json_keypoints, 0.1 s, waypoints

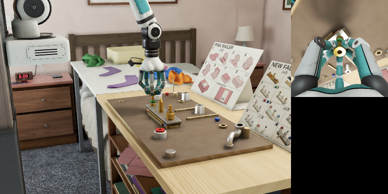R 520 30 110, 0 -1 -100, 99 -11 0, 26, tips 0 -21 146, 20 -7 147, 13 17 147, -12 17 146, -20 -7 147. Base. Camera 5 -1262 457, 34 90 -26, 93 -36 -2
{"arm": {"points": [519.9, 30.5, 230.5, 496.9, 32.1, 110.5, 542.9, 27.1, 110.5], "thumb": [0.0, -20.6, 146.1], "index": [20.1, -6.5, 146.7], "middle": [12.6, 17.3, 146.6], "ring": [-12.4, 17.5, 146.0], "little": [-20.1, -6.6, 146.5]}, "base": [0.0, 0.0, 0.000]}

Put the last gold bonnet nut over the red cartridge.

{"arm": {"points": [520.0, 30.4, 221.9, 503.9, 31.6, 101.9, 535.7, 28.1, 101.9], "thumb": [0.0, -10.4, 140.8], "index": [3.9, 0.2, 137.7], "middle": [3.5, 2.4, 137.6], "ring": [-4.0, 4.2, 137.9], "little": [-5.1, -0.7, 138.5]}}
